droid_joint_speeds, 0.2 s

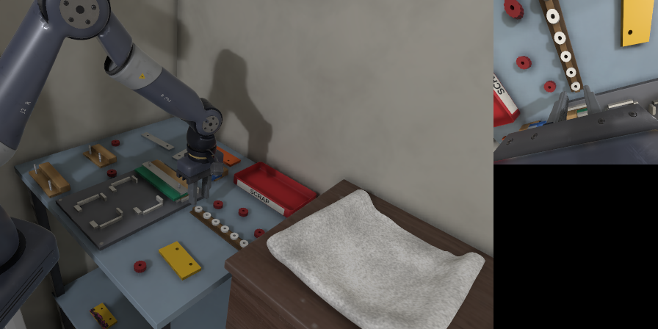R joints 49 44 86 0 50 74, 371 -355 57, 0 0 -100, -84 55 0, 31. Torso joints 531. Camera -380 -543 652, 84 9 -53, 17 -98 10

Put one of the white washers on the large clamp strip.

[0.00, 0.10, 0.02, 0.00, -0.12, 0.00, 0.72, 0.000]
